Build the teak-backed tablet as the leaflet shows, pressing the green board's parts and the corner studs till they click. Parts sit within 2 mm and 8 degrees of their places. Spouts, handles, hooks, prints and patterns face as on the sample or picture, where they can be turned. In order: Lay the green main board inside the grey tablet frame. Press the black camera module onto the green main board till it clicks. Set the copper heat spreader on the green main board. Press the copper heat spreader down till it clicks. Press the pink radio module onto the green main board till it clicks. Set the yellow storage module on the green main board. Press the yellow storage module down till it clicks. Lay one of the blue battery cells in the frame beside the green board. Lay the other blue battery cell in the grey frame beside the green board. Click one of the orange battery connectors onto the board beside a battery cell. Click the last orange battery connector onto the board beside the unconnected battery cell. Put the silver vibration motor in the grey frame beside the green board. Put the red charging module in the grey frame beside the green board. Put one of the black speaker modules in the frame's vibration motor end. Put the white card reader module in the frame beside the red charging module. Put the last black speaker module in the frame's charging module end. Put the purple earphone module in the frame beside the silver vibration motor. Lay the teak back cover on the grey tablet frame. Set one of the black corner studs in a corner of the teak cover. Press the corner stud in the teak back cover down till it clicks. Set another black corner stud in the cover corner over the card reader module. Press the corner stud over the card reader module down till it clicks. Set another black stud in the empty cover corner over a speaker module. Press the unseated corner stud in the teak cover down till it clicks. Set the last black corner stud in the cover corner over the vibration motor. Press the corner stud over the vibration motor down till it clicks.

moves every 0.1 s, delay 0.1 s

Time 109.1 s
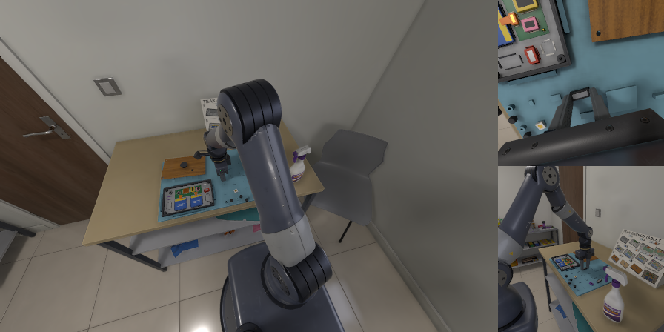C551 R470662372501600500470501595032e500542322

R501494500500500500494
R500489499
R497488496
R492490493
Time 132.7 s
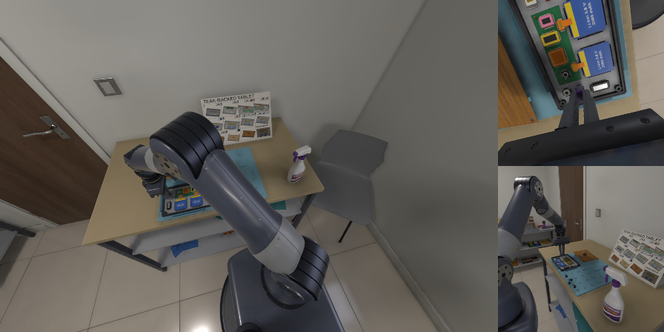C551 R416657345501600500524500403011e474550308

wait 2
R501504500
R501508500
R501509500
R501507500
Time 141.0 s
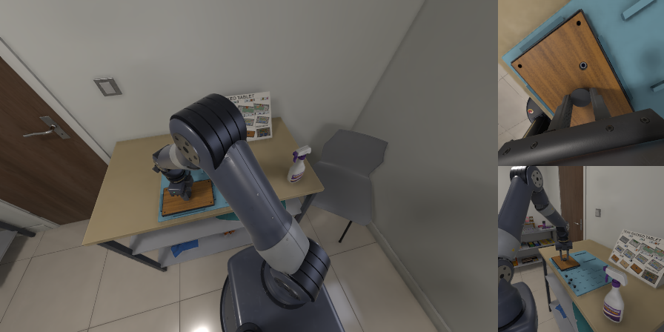C551 R436659347500600500502500600033e484542309

hold
hold
R501501500500500500510
R501501500500500500508
R501500500
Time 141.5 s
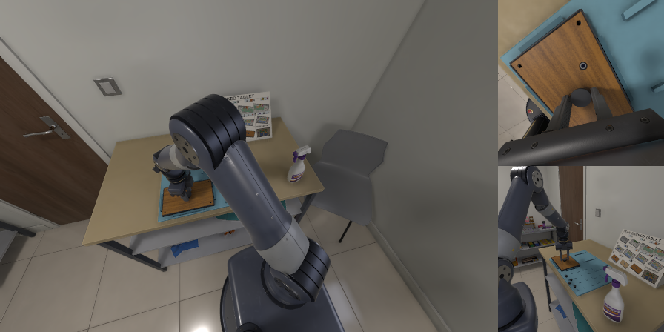C551 R436660347501600500502500600041e484543309

hold
R501495499
R501490499
R504487499500500500483
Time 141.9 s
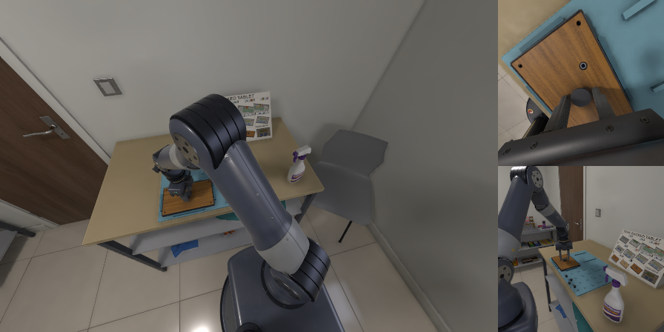C551 R436658347501600500502500600041e485542308

R510488499
R520490498
R531492497
R541494496
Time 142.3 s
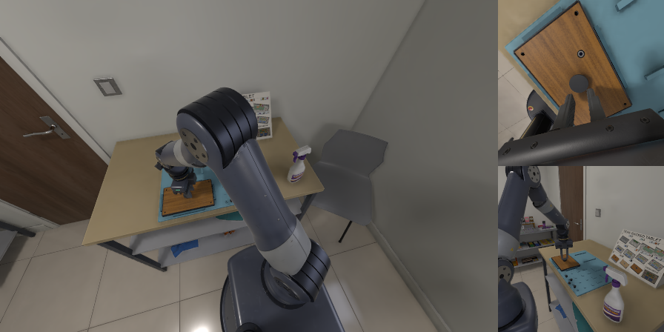C551 R442654346501600500502500600024e489539306

R550497494
R553501494
R554504494
R551505494
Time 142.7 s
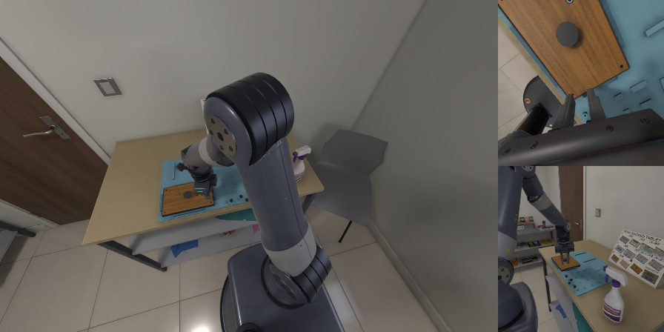C551 R463654344500600500502500600024e500532303

R546505495
R536504496
R524503497
R513501499
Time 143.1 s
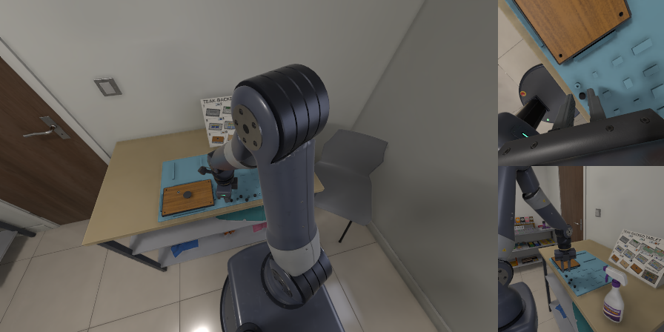C551 R480656342500600500502500600024e509529301

R505500499500501500500
R501500500
hold
hold
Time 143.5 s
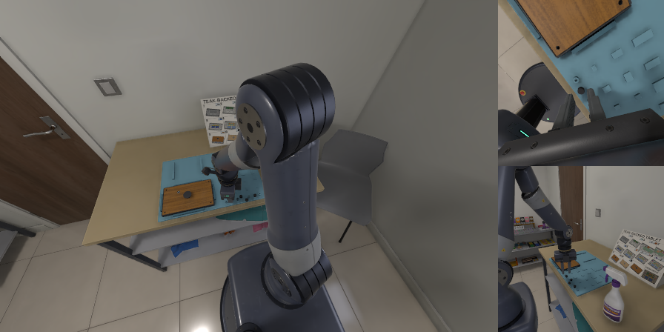C551 R482656341500600500503500600024e510528301

hold
R500504500
R501509500
R501510499
R501509499
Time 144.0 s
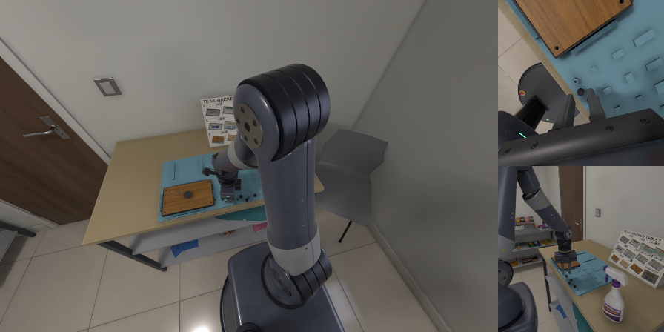C551 R482658342500600500503500600024e509529303

R500507500
R500504500
R501502500
hold
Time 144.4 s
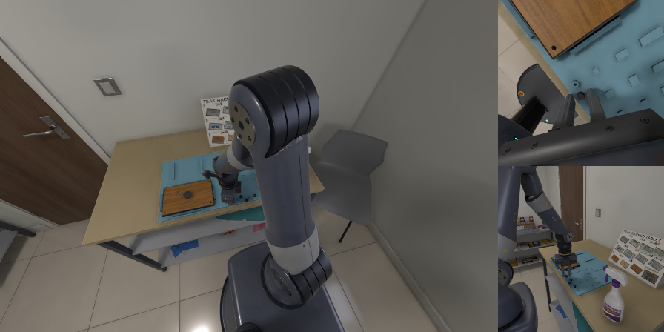C551 R482661341500600500503500600024e508531305

hold
R500499499500500500483
hold
hold
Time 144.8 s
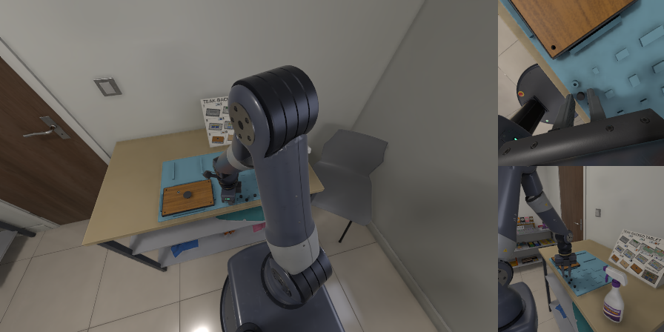C551 R482661341500600500503500600022e507531305

R501500500
R501499500
R501492500
R500486500
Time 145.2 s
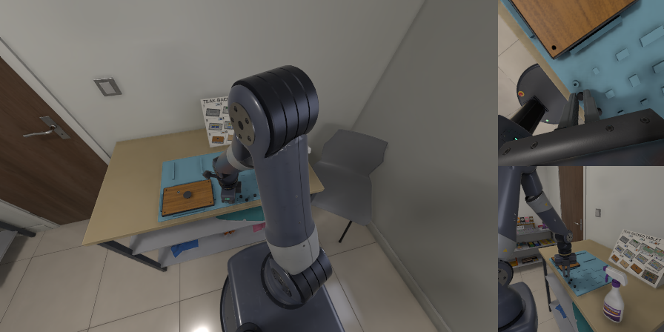C551 R482661341500600500503500600012e508530304

R496486499
R489489498
R478491497
R469492496
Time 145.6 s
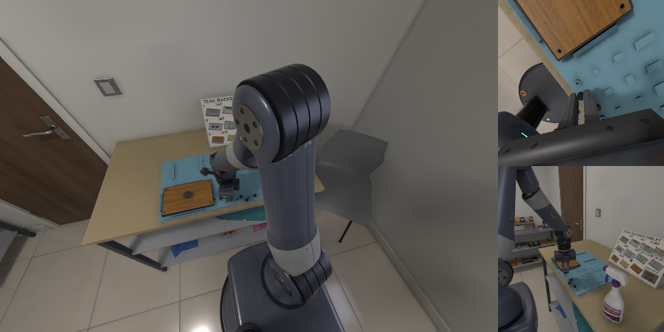C551 R480656341500600500503500600012e509529301

R465495496
R466498496
R475499497
R485499497
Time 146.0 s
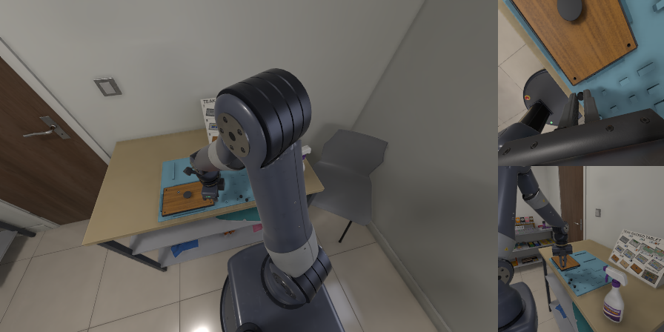C551 R466654340501600500503500600012e503530300

R494500498
hold
hold
hold
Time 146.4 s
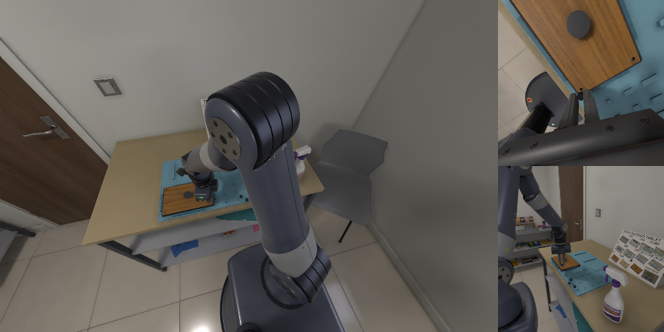C551 R461654339500600500503500600012e501531301

R501504500
R500509500
R500511500
R501510500
R501508500
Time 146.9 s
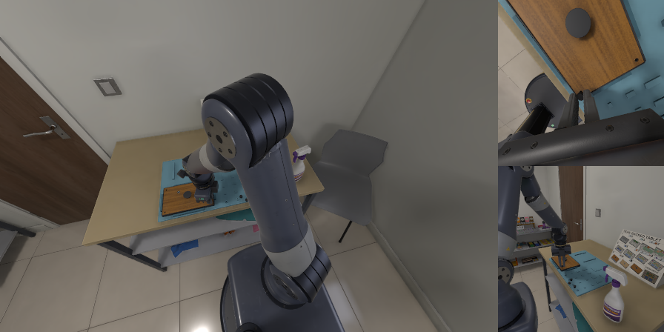C551 R461658339500600500503500600012e499533303

R501506500
R501506499
R502506499
R502508499
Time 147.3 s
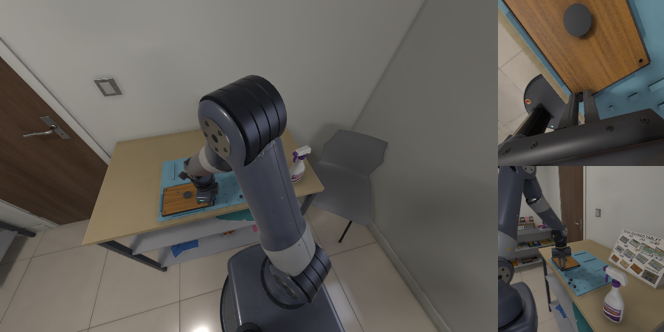C551 R461660339500600500503500600012e498533304

R502509499
hold
hold
hold
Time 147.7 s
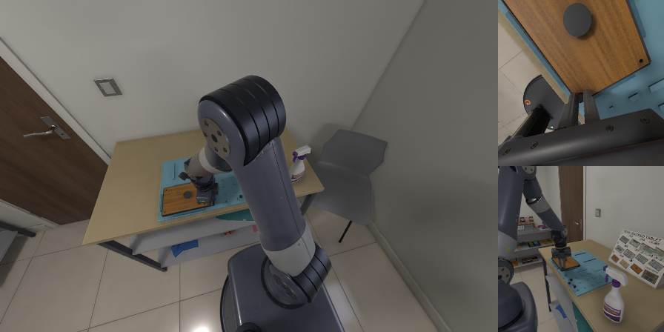C551 R461660339500600500503500600012e498533304

R502504499
R501500499500499499510
R501500499500500499508
hold
R501499500
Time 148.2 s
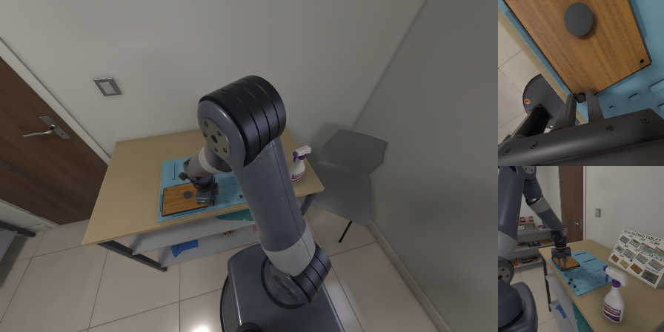C551 R461660339501600500503500600020e498533304

R501498500
R501494500
R501490500
R501492500
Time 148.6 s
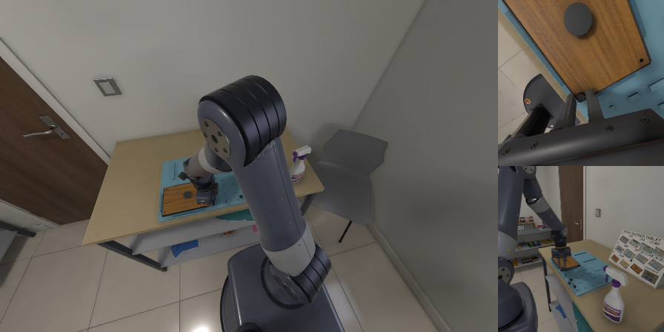C551 R461658339501600500503500600020e499532303

hold
hold
R500499500500499500487
hold
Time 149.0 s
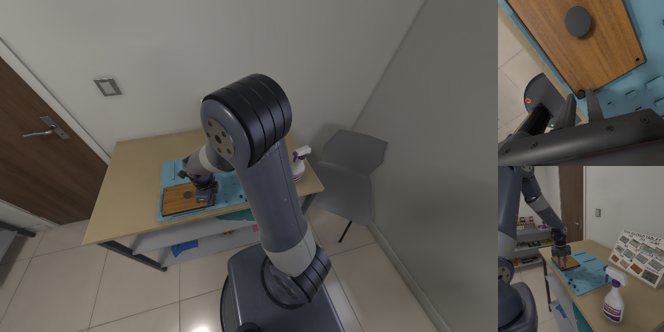C551 R461657339501600500503500600020e499532302

hold
hold
R501500500
R501503500
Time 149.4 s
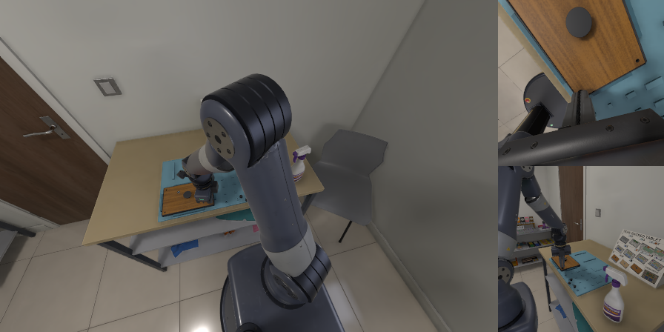C551 R461657339501600500502500600004e499532302

R501506500
R502508499
R502509499
R502512498
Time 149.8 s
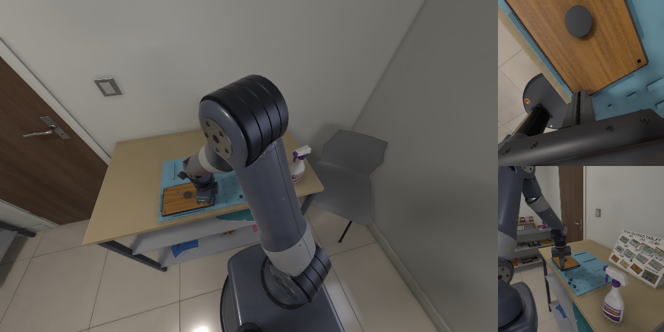C551 R461659339500600501502499600004e498533303

R503515498
R503517498
R503518498
R503518498
hold
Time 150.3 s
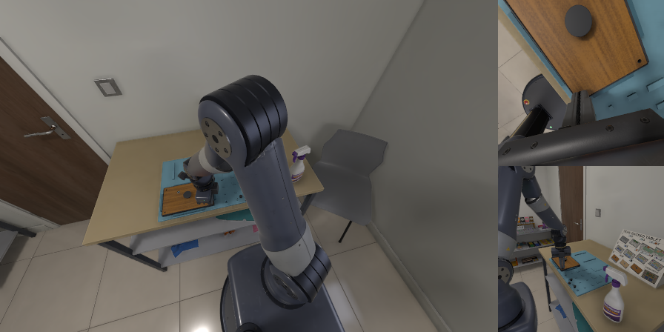C550 R461659340500600501502499600004e498533304

hold
R502509499
R501501499
R501495499
R502490500499500500520
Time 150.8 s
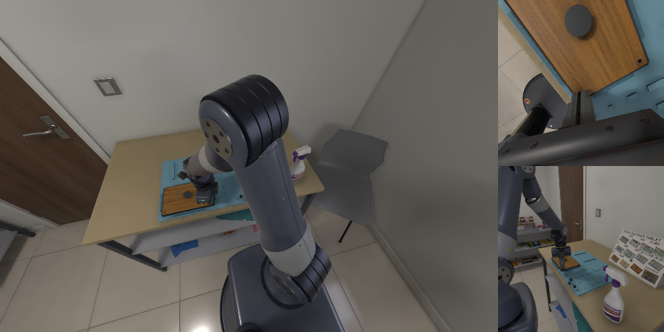C551 R461658339501600500502500600004e498533303

R506488501
R512490503
R522493505
R533495507
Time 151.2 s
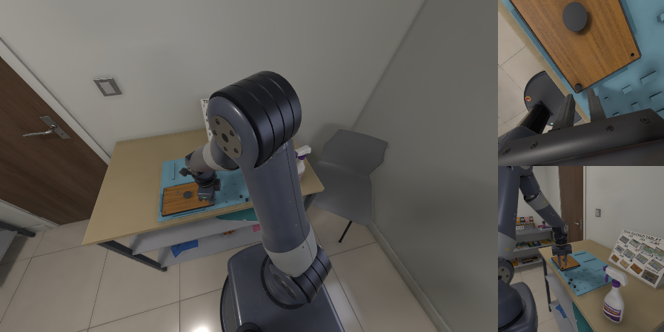C551 R466654340500600500502500600024e504530301

R542499509
R546502511
R543504510
R536505508
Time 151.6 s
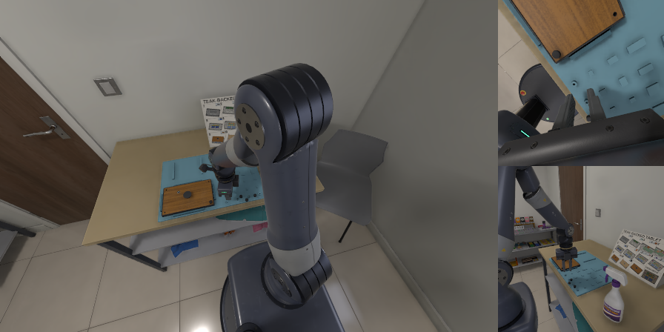C551 R482654344500600499502501600024e510529301

R526504506
R516503504
R508501502
R503501500
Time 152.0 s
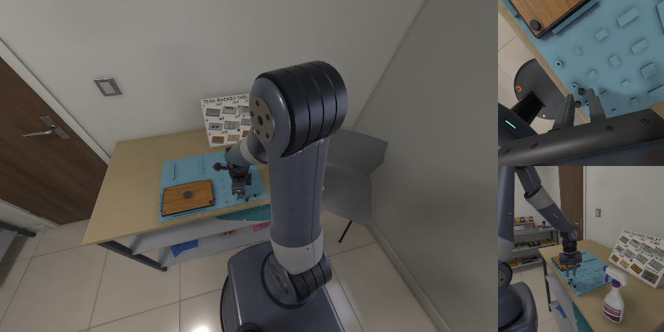C551 R492656346500600499502501600024e514528303

hold
hold
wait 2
R501504500
R501509500500501500500
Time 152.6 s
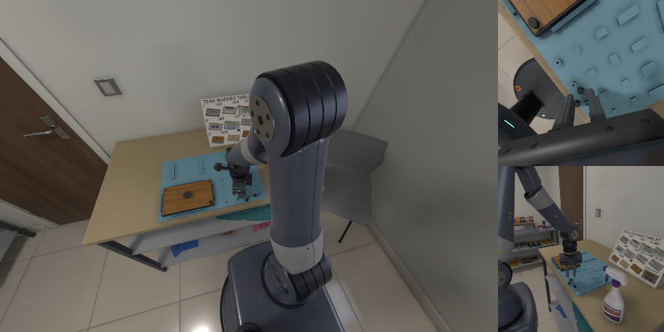C551 R492656346500600500502500600024e514528303

R500510500
R500509499
R500507499
R501505500
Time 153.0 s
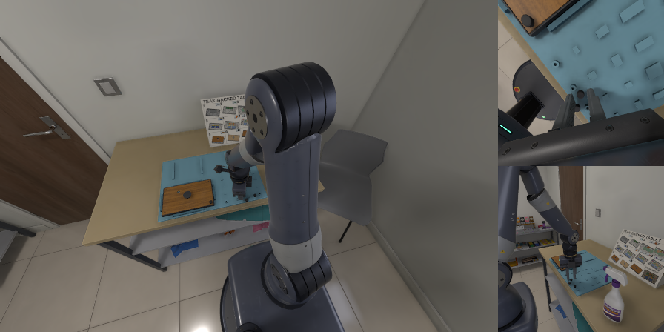C551 R492660346501600499503501600024e513530306

R501502500
hold
R500500500501500500483
hold
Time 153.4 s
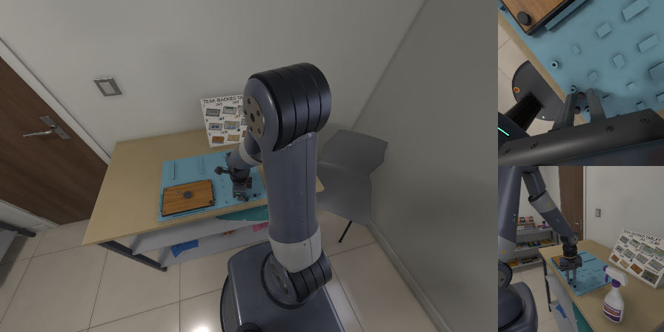C551 R492661346501600499503501600024e512530307

hold
hold
R501498499
R501492499
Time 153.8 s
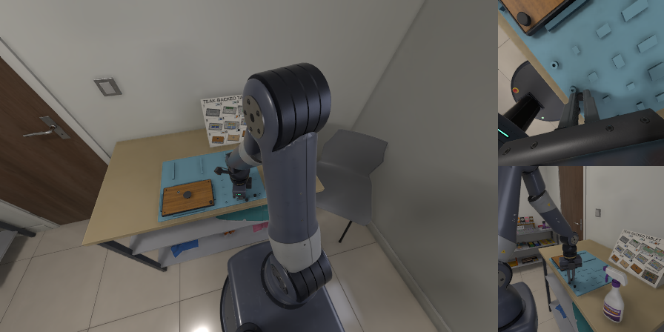C551 R492661346501600500503500600012e512530307

R500486500
R496485503
R490488505
R481491509
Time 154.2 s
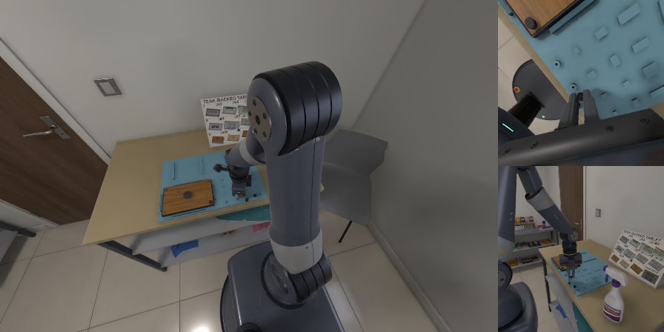C551 R491656347501600500503500600011e513529303

R472492514
R464495519
R459498521
R457499521
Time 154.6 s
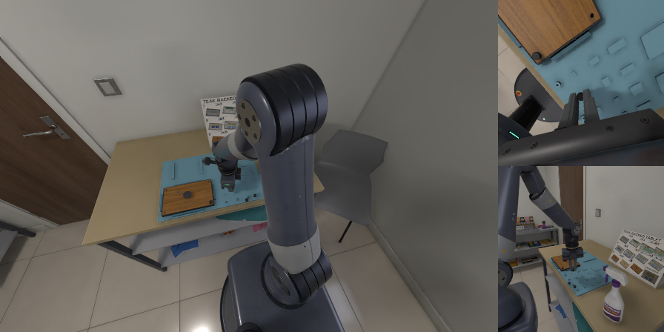C551 R480654353501600500503500600011e509531306

R458500521
R462500519
R468500516500500501500
R478500511
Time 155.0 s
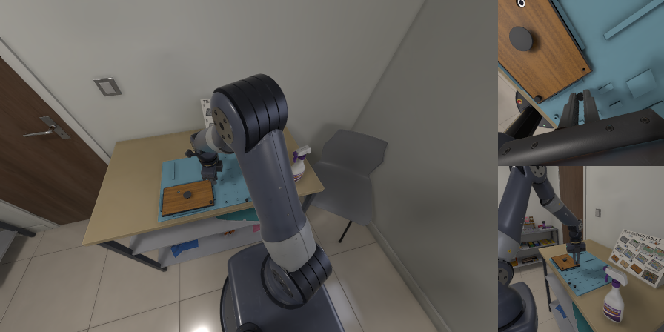C551 R462654362501600500503500600011e499537313

R487500507
R494499503
hold
hold
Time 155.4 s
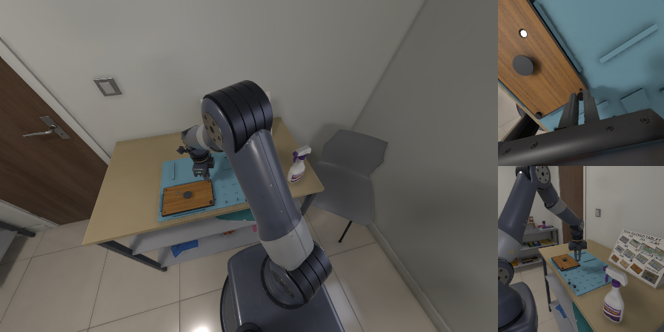C551 R455654365501600500503500600011e495540315

hold
R501505500
R502510500
R502511499
R501510499
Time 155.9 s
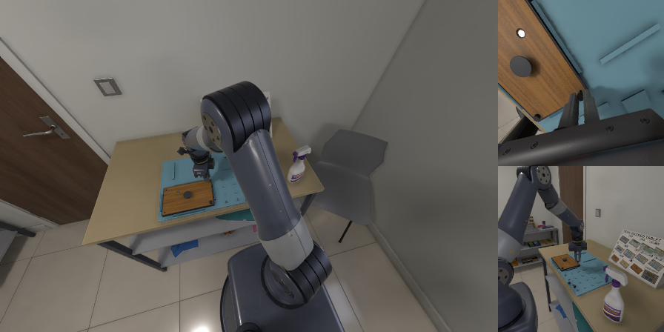C551 R455656365500600500503500600011e495541316

R501508499
R501506499
hold
hold
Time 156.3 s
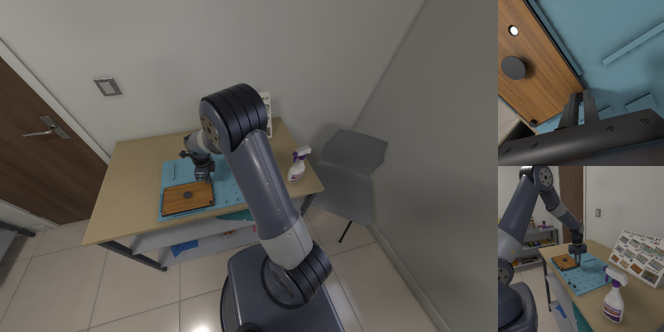C551 R455660365500600500503500600011e493542318

R501499500
hold
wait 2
R501499499500500500510
R501499499500500500508
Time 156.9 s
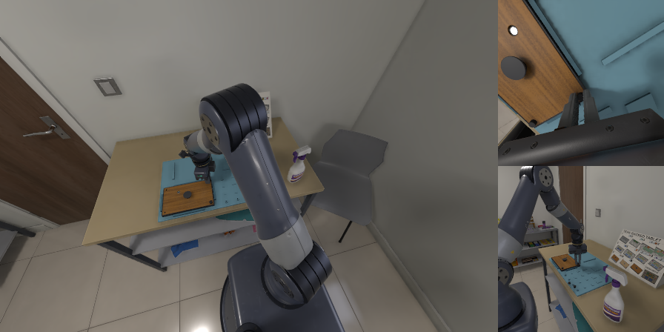C551 R455660365500600500503500600011e493542318

hold
hold
R501498500
R501494500
R501492500
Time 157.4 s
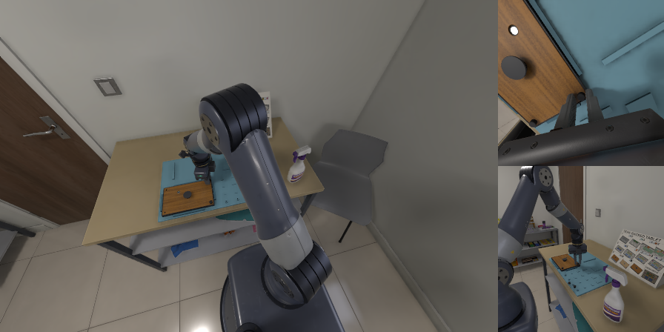C551 R455659365501600500503500600019e493542317

R501494499
R500497500
hold
hold
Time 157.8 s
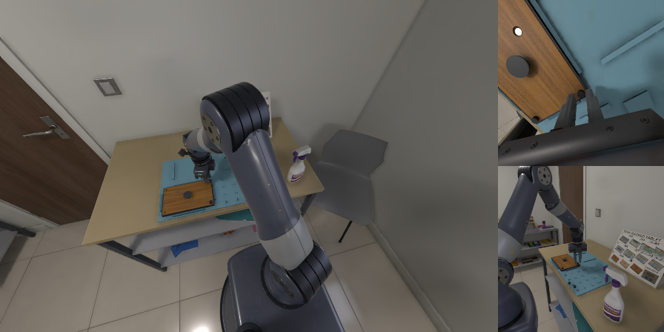C551 R455657365501600500503500600019e494541317

R501499499500500500488
hold
hold
hold
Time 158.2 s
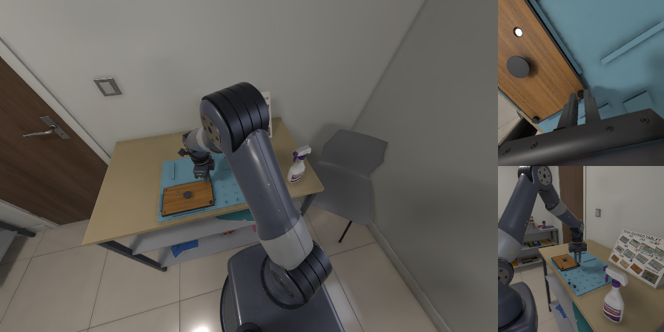C551 R455657365501600500503500600009e494541317

R501500500
R501502500
R501505500
R501508499
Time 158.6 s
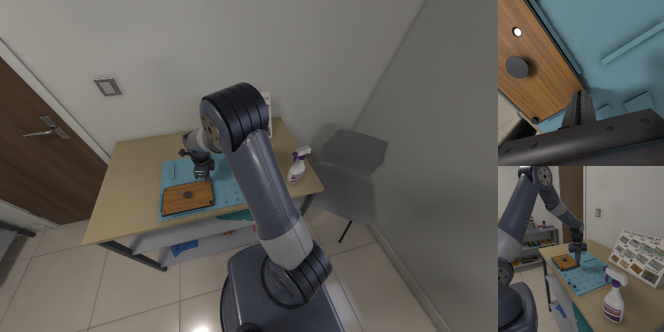C551 R455658365501600500503500600005e494541317

R502509499
R502513498
R502517498
R503519498
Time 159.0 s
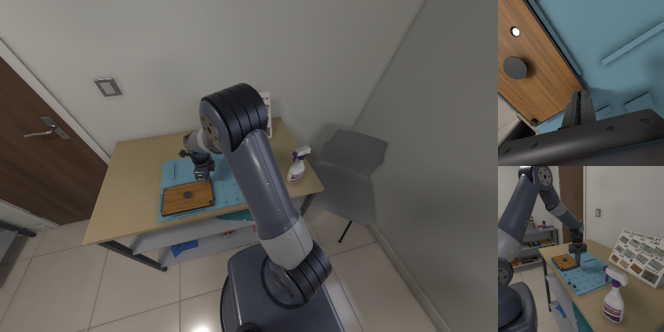C551 R454659366500600501503499600005e493542318

R503521497
R503521497
hold
hold
R502511498
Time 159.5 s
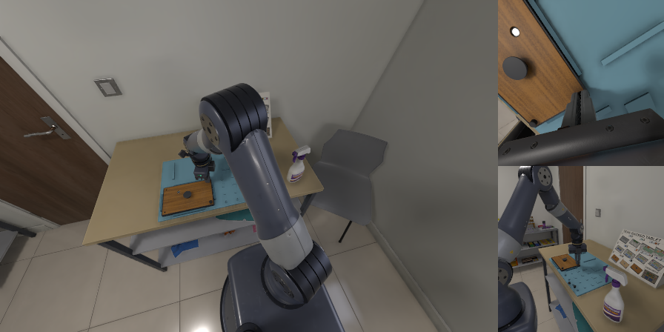C550 R454659366499600501503499600005e493542318

R502501499
R502495499
R502490499500500500519
R505487497
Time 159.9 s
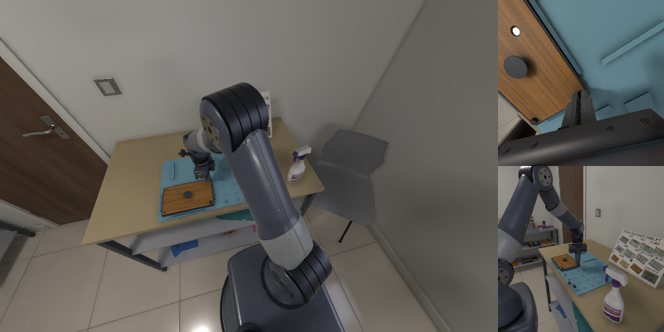C551 R455657365501600500503500600005e494542317

R510490495
R519492490
R528492486
R535494482
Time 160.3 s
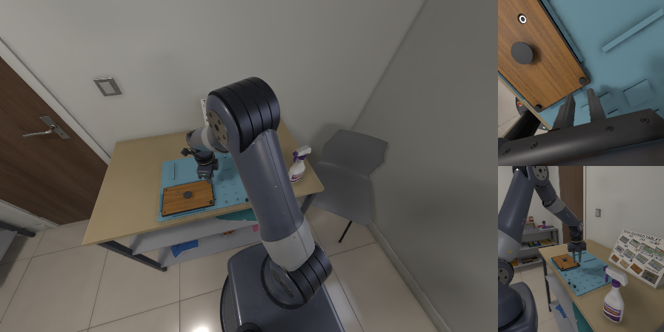C551 R462653361500600500503500600024e500536312

R540498479
R541500479
R540502479
R540503479
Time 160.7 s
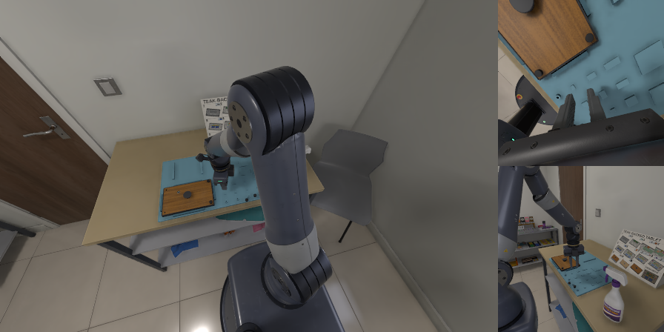C551 R477653354500600500503500600024e507531307

R540505479
R536505481
R532505483
R522504489
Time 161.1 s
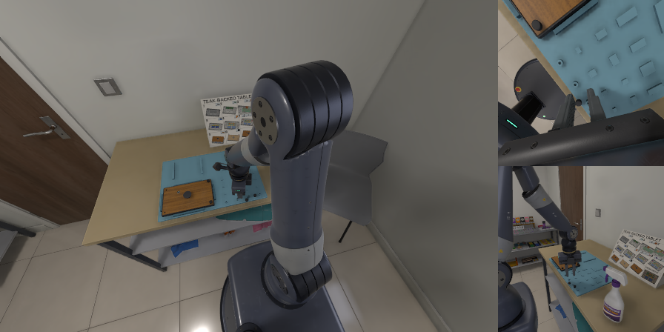C551 R493655345500600500503500600024e515528301

R514503493
hold
R502500499
hold
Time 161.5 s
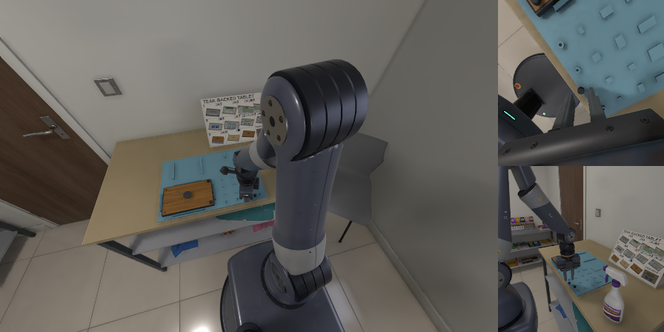C551 R498656342500600500503500600024e518527300

hold
hold
hold
R500500501
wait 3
R501505499
R501509499
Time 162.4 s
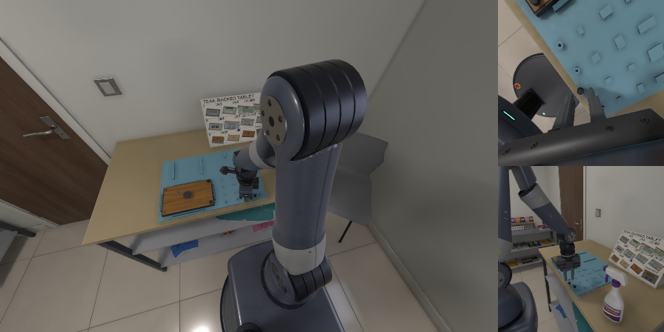C551 R498656342500600500503500600024e517527300

R500510499499500500500
R500509500
R500507500
R501505500
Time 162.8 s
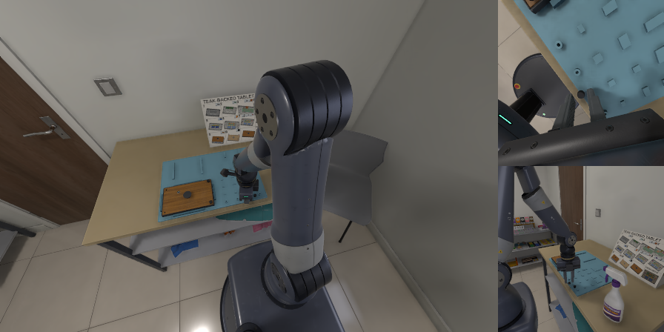C551 R498660342500600499503501600024e516528304

hold
hold
R500500499500500500483
hold
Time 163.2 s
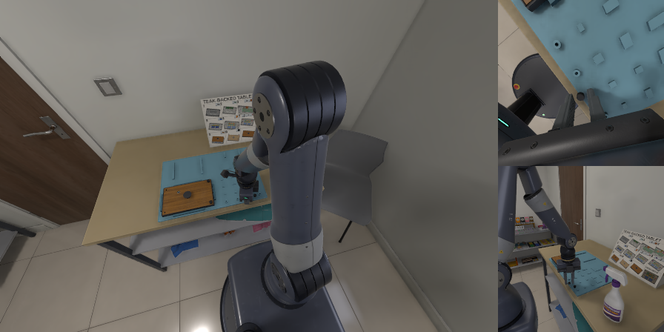C551 R498661342500600499503501600024e515529305

hold
R501499500
R501498500
R501492500
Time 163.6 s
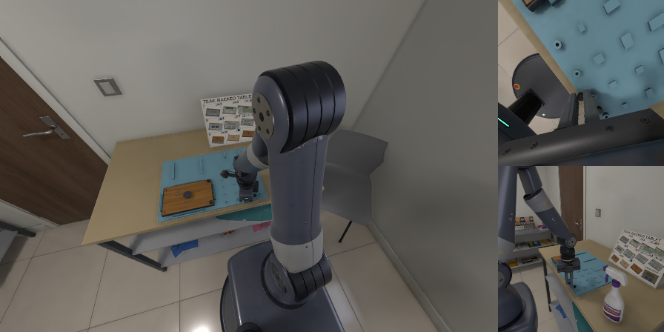C551 R498661342500600499503501600012e515529305

R500486500
R495484499
R487485497
R475487495
